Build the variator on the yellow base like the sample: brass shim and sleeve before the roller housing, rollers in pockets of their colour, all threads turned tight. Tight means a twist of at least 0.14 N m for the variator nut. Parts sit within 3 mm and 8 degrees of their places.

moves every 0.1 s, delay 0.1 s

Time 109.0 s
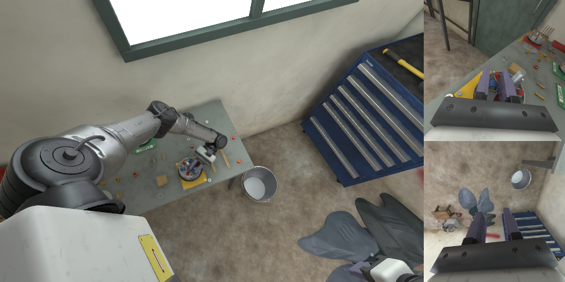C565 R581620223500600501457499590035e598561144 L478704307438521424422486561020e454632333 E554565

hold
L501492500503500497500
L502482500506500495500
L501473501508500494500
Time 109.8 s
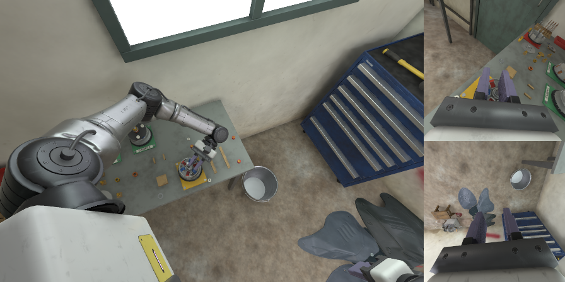C565 R581620223500600501457499590035e598561144 L478686307440534428421486559023e443621343 E554565

L498491507502507490500
L496501510503509488500
L495506514504510486500
L495510516505511485500
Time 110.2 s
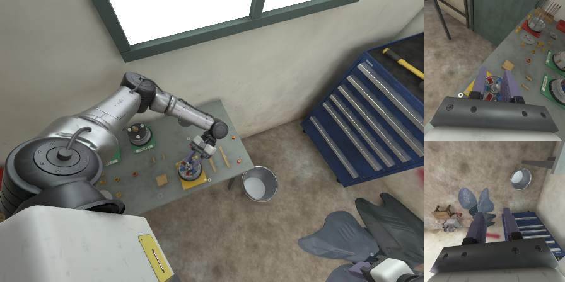C565 R581620223500600501457499590035e598561144 L477683311439546436426495567030e439615347 E554565

L495511516505511485500
L494512516505511485500
L494512516505511485500
L495513516505511486500
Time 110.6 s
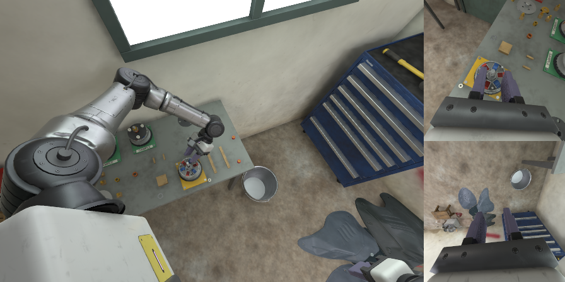C565 R581620223500600501457499590035e598561144 L475688318442565450439506579030e435612349 E554565

L496514516505511486500
L495514516505511485500
L495513517505511485500
L495513517505511485500
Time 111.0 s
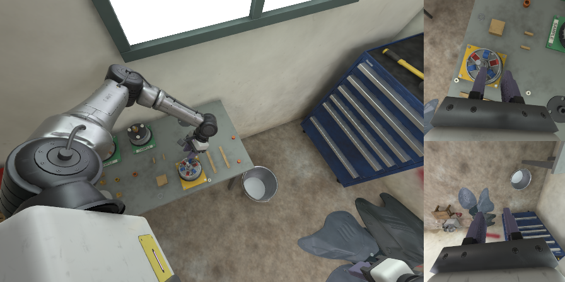C565 R581620223500600501457499590035e598561144 L473694325451580465455512589030e430609350 E554565

L496514516505511485500
L496515516505510485500
L496514516505510485500
L496514516505511485500
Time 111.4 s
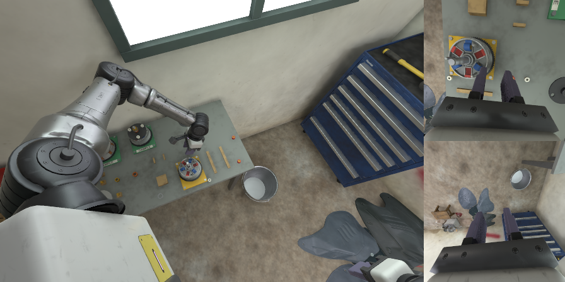C565 R581620223500600501457499590035e598561144 L471700333466591478473513595030e424607350 E554565

L497515516505511485500
L497515516505511485500
L497515515505511485500
L496515515505511485500
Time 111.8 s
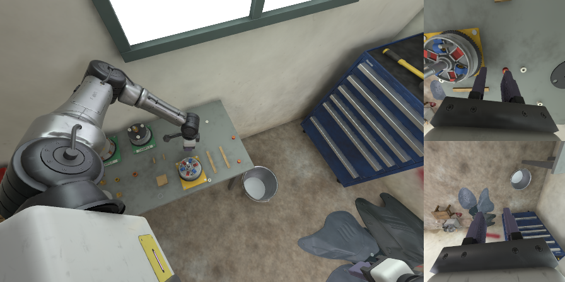C565 R581620223500600501457499590035e598561144 L470706340485598489493510599030e418605349 E554565

L497515514505511485500
L498515513504510486500
L498514511504509487500
L499511508503507491500
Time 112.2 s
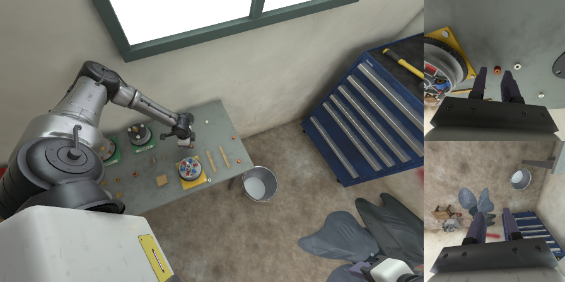C565 R581620223500600501457499590035e598561144 L469713346506600496510504599030e413605348 E554565

L499508504502504494500e501501500
L501504501
hold
L500500500500500500500
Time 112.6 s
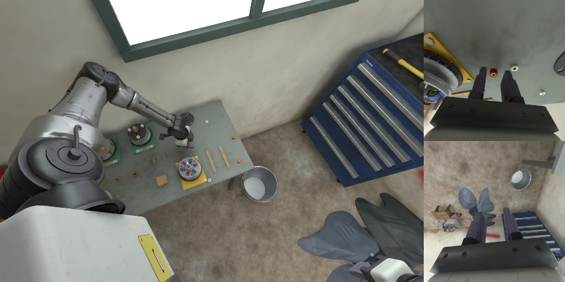C565 R581620223500600501457499590035e598561144 L468716347514599498516500599030e413605348 E554565

hold
L500502500
L500510501
L500517501
L500517500
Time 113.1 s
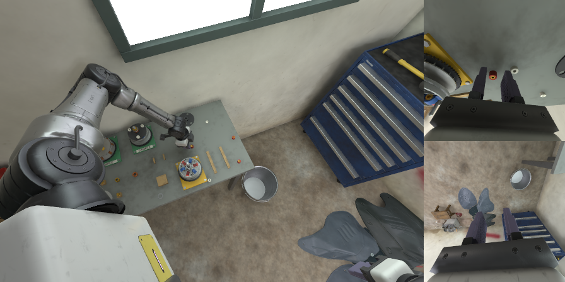C565 R581620223500600501457499590035e598561144 L468719347514599498516500599030e414607347 E554565

L500513500
L500507500
hold
hold
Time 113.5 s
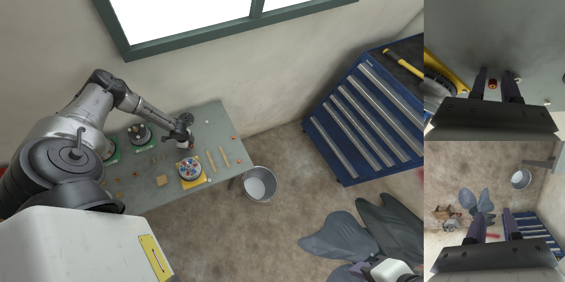C565 R581620223500600501457499590035e598561144 L469724347514599498516500599030e416611346 E554565

L499500500500500500485
hold
L500500500
hold
hold
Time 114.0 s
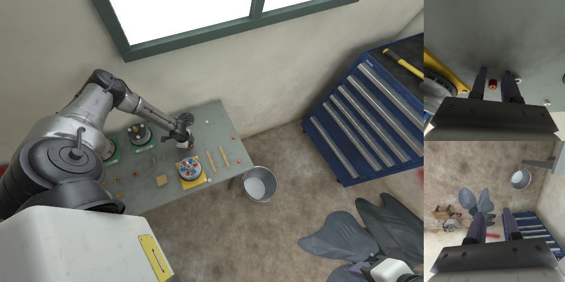C565 R581620223500600501457499590035e598561144 L468724347514599498516500599030e416611346 E554565

hold
hold
hold
L500495500502503500500
L499489499505506501500
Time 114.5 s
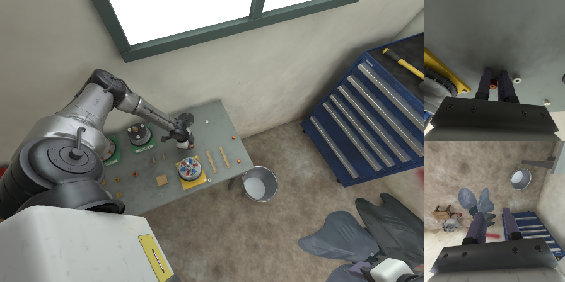C565 R581620223500600501457499590035e598561144 L468724347514599498516500599017e416611346 E554565

L498486498509509503500
L499484495511512504500
L499484494512513504500
L498484494512513503500
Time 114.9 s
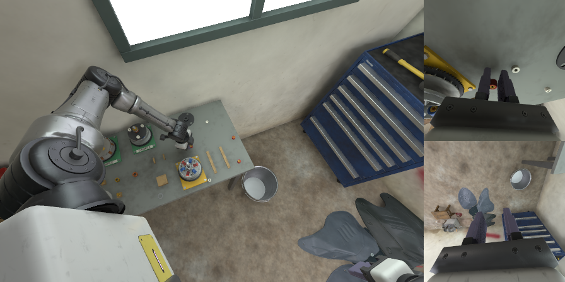C565 R581620223500600501457499590035e598561144 L468718346510599508529489595017e413608347 E554565

L498485493512513503500
L499485493512514504500
L499486493512514504500
L499486493513513504500
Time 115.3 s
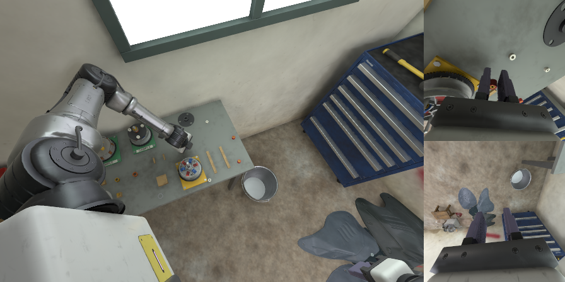C565 R581620223500600501457499590035e598561144 L467711343509597524549474583017e410606347 E554565

L499486492513513504500
L499486492512513504500
L499487492512514504500
L499487492512514504500
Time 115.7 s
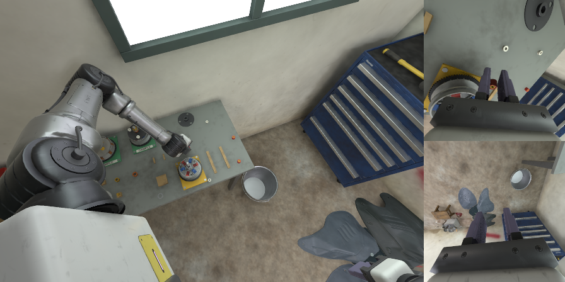C565 R581620223500600501457499590035e598561144 L467705340510591541566463566017e409606346 E554565

L500487492512513504500
L500487493512513504500
L500488492512514504500
L499489492512514504500
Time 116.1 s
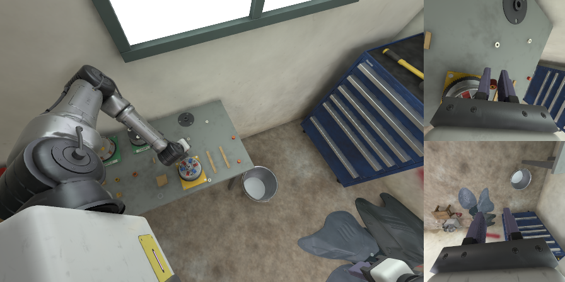C565 R581620223500600501457499590035e598561144 L467699337515583554580458543017e409606346 E554565

L499489492512513504500e503503500
L500489492513513503500
L501490492513514503500
L500491491512514504500
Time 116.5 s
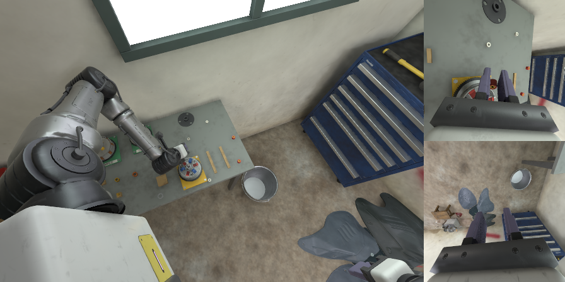C565 R581620223500600501457499590035e598561144 L466693333523572565588457517017e409608345 E554565

L500491491512513504500
L500492492512513504500
L500494491512513504500
L500495491512514504500
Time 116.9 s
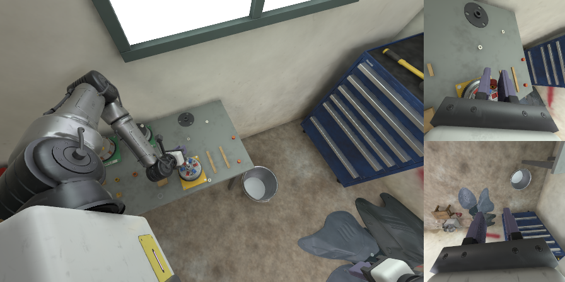C565 R581620223500600501457499590035e598560144 L466689329533561572592461490017e409610344 E554565

L501497491513514504500
L500498492513513503500
L501501491512513503500
L500505492512513504500
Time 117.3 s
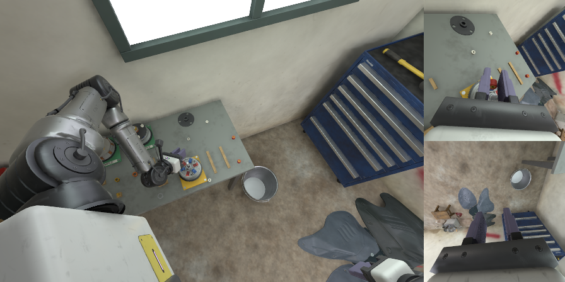C565 R581620223500600501457499590035e598560144 L467688325546549574589471465017e410613343 E554565

L500511492511513504500
L501517493510512503500
L501521496507508502500e511514494
L502522498504504501500e512514494
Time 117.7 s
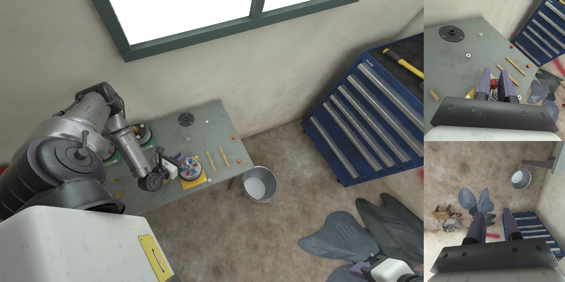C565 R581620223500600501457499590035e598560144 L467692322558539572581483444017e412618340 E554565

L502518499
L501514498
L500508499500500501500
hold
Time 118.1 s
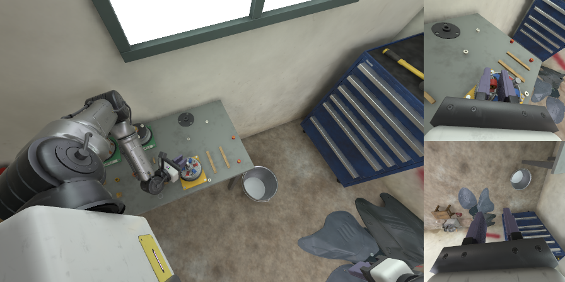C565 R581620223500600501457499590035e598561144 L467701321560537571579486440017e415623338 E554565

hold
hold
L501503500
L501506500
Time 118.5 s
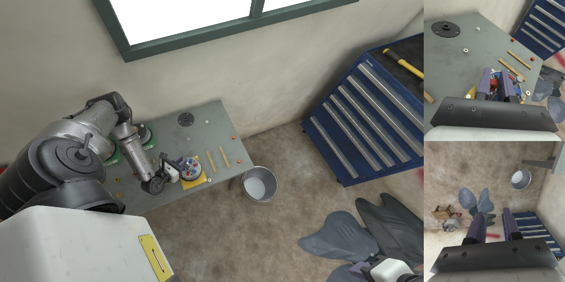C565 R581620223500600501457499590035e598561144 L467702321560537571579487440017e416623337 E554565

L501506500499500499500
L500504500500500499500
L500501500502500498500
L500500500505500496500
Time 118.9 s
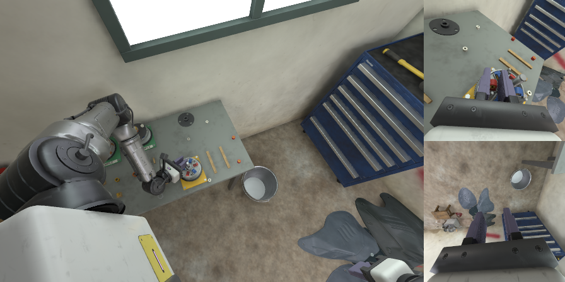C565 R581620223500600501457499590035e598561144 L468704321560536571579486440017e416625336 E554565

L499500499508500494500
L498500498510500492500
L498500498507500494500
hold
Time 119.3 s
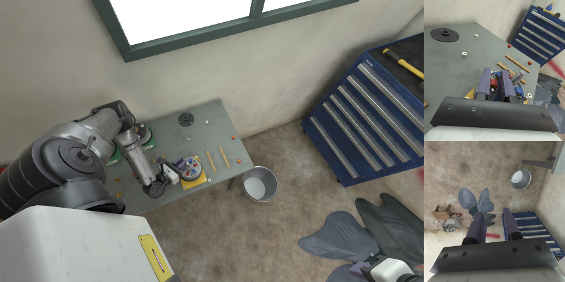C565 R581620223500600501457499590035e598561144 L467704320563522574577485438017e417629333 E554565

hold
L500500500500500500503
hold
hold
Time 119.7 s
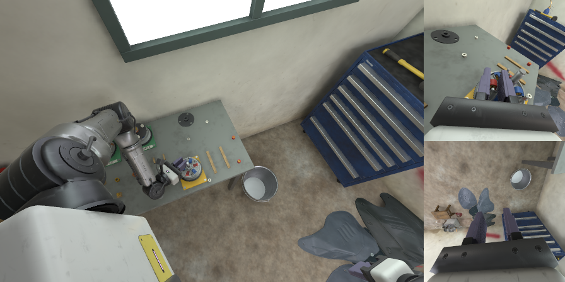C565 R581620223500600501457499590035e598561144 L467704320563521575577485438017e417630332 E554565

hold
hold
hold
hold
L500492500497500503500
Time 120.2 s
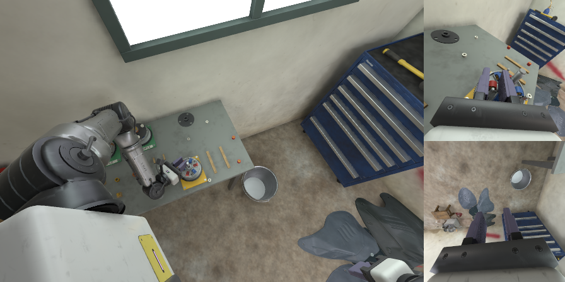C565 R581620223500600501457499590035e598561144 L467704320563521575577485438020e417630332 E554565

L499483500494500505500
L498475501493500506500
L498469501493500505510e490472518
L499462500496500503500
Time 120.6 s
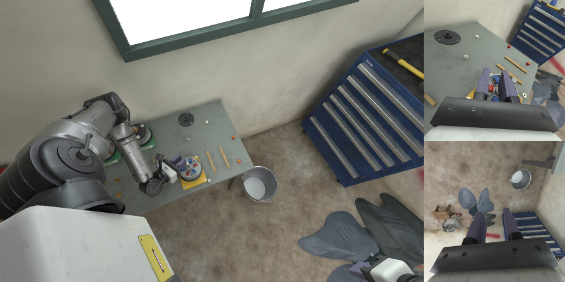C565 R581620223500600501457499590035e598561144 L466695320561532572579486440020e414623337 E554565

L501459501498500501500
L504469501496496498500
L508482502492491497500
L513492502490488496500
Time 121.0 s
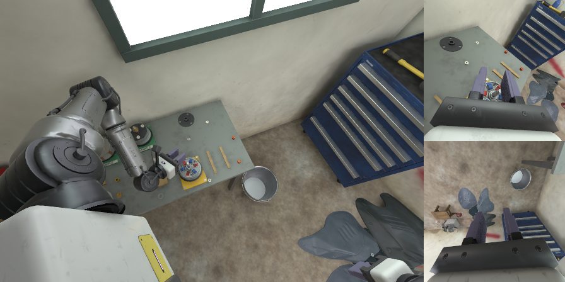C565 R581620223500600501457499590035e598561144 L467681321558537573581482444030e409613342 E554565

L515498503489487496500
L516502503488487496500
L517504503488487496500
L518507503488487496500
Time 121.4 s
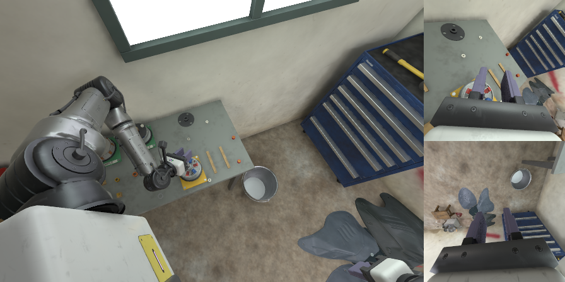C565 R581620223500600501457499590035e598561144 L474680322546547575589469465030e412613343 E554565

L519508502488487496500
L519508503488487496500e515507501
L518508503487487496500
L519509502487487496500
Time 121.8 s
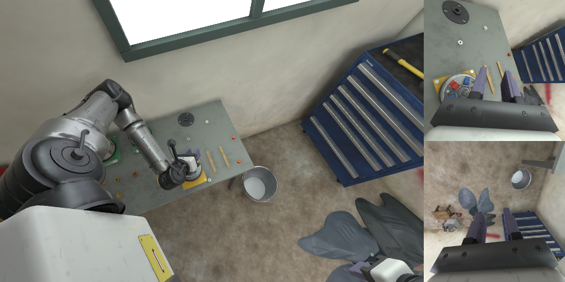C565 R581620223500600501457500590035e598561144 L482683323534559574591460490030e418617343 E554565

L519510501488487496500
L519511502488487496500
L519511502488487496500
L519511502488487497500
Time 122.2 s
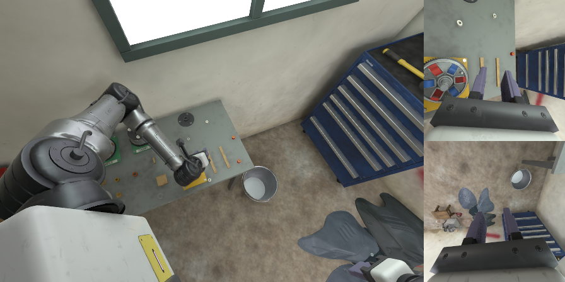C565 R581620223500600501457500590035e598561144 L490688324523570567588455517030e423620342 E554565

L520511501487487497500
L520511502488487496500
L519512502488488496500
L519512501488488496500
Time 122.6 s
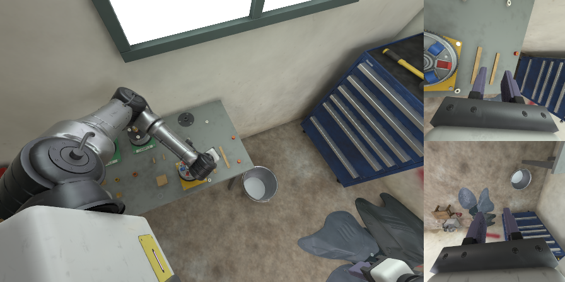C565 R581620223500600501457499590035e598561144 L499693325515581557579456542030e429624340 E554565

L519512501488487496500
L520513501488487496500
L520513501488487496500
L520512501488487496500
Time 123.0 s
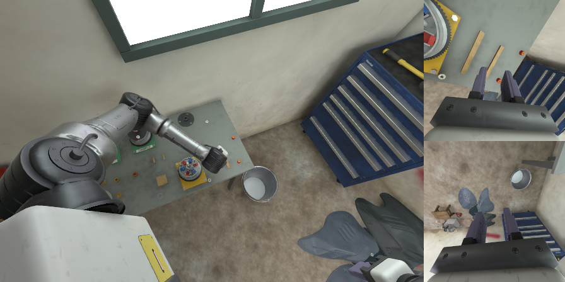C565 R581620223500600501457499590035e598561144 L508699325510590543566462564030e434627338 E554565

L520512501488487496500e513505497
L520513501487487496500
L520513501488487496500
L519513501488488496500
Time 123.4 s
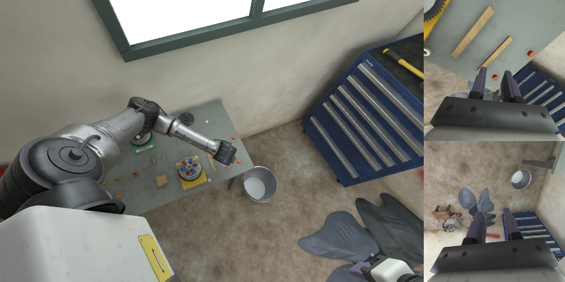C565 R581620223500600501457499590035e598561144 L517704326508596527549472582030e440630336 E554565

L519514500488488496500
L519514501488487496500
L519514501488487496500
L516513500488488496500
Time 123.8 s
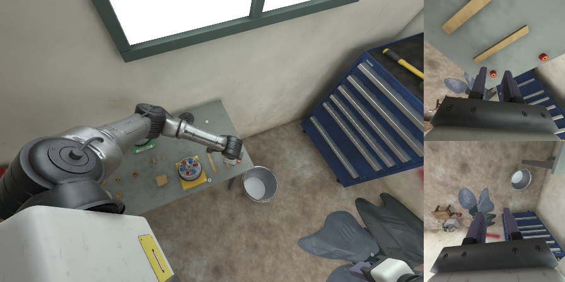C565 R581620223500600501457499590035e598560144 L525711326510599511531487594030e445634333 E554565

L513512500490489497500
L508510500493492498500
L504507500495495498500
L501504500
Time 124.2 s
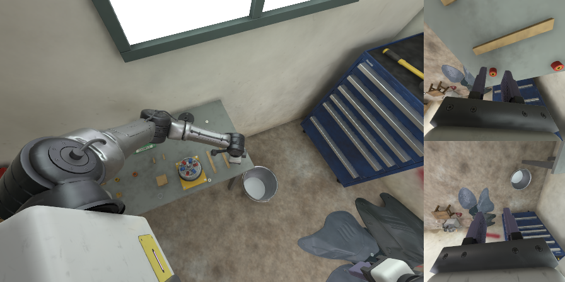C565 R581620223500600501457500590035e598560144 L530715326513599499516499599030e449636329 E554565

hold
hold
L500508500
L500517500
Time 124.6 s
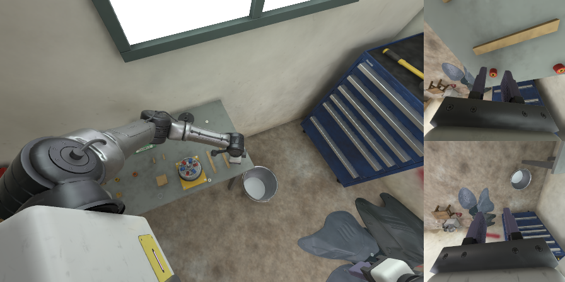C565 R581620223500600501457499590035e598561144 L531716326514599498515500599030e449637329 E554565

L500518499
L500513500
L500506501
hold
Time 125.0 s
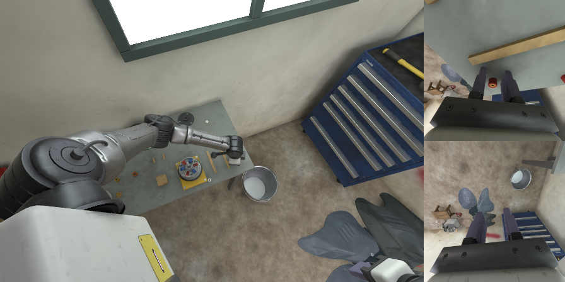C565 R581620223500600501457499590035e598560144 L530723326514599498515500599030e452639326 E554565

hold
L500500500500500500485
hold
hold
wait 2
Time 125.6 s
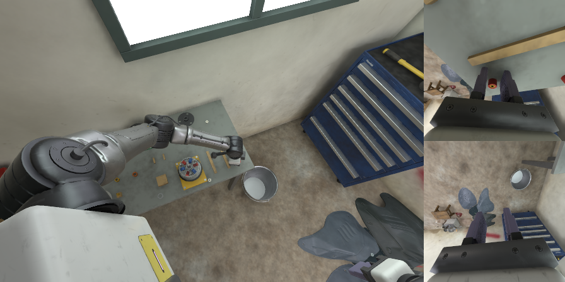C565 R581620223500600501457499590035e598560144 L530723326514599498516500599023e452639326 E554565

hold
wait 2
L499495499499497502500
L496490499496494504500
L492486499494491506500
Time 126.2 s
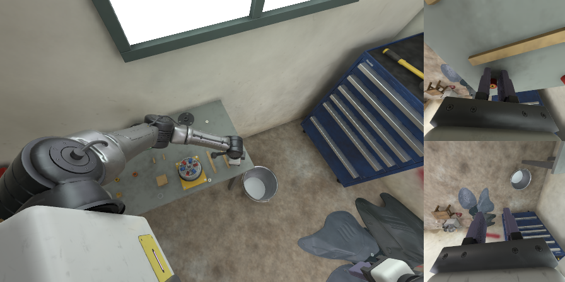C565 R581620223500600501457499590035e598560144 L530723325513599497514501599017e452639326 E554565

L488485498492487508500
L486485497491486508500
L486485496491486508500
L485485496490486509500
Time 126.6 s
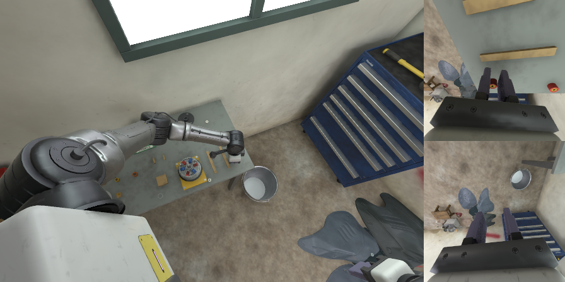C565 R581620223500600501457499590035e598560144 L526716325504599488496512599017e449637328 E554565

L485486497490485509500
L485487497491486509500
L485487496491486509500
L485486496491486508500
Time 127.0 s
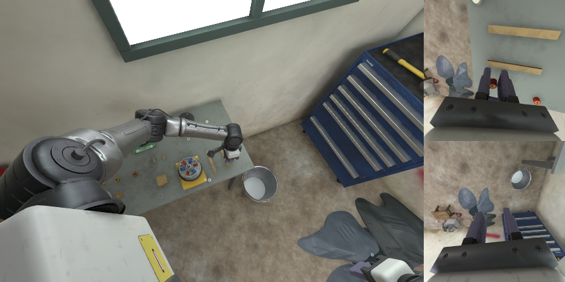C565 R581620223500600501457499590035e598561144 L519710323495596474472524593017e445636330 E554565

L485487496491486508500
L485487496491486509500
L485487496490486509500e490495504
L486488496490486509500
